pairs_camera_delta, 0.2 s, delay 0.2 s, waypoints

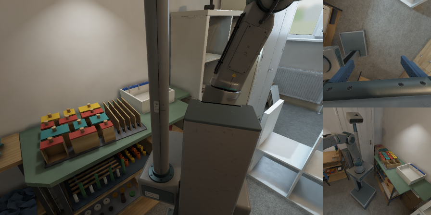R 641 -104 492, 2 88 48, 96 12 -26, 110. Base. Camera 617, -2 -88 -48

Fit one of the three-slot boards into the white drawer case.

position x=+0 y=+0 z=-1 | base forward=+53 left=+7 turn_left=+15.0
